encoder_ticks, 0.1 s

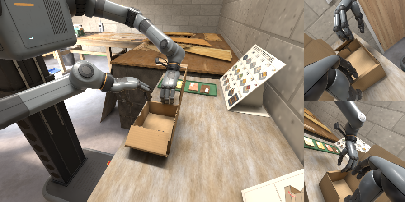R joints 9 42 -57 126 -10 -44 50, 446 10 145, 29 27 -92, 77 51 39, 55, tips 17 11 124, 27 83 125, 6 82 125, -16 83 121. L joints 54 58 -70 93 109 -49 -61, 541 133 87, 1 -3 -100, 0 100 -3, 27, tips 16 -25 123, 26 -71 125, 6 -66 123, -14 -68 121. Torso joints 736. Base. Camera 633 -460 454, -22 82 -53, 96 26 0
2145,2522,1401,3483,1939,1552,2614,55,17,11,124,27,83,125,6,82,125,-16,83,121,2666,2706,1247,3109,3293,1490,1356,27,16,-25,123,26,-71,125,6,-66,123,-14,-68,121,736,0,0,2048

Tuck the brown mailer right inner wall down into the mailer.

2183,2668,1423,3488,2088,1727,2559,59,17,9,124,27,85,125,6,85,125,-16,85,121,2664,2689,1238,3080,3288,1485,1351,32,16,-25,123,26,-69,125,6,-77,129,-14,-68,121,735,0,0,2048
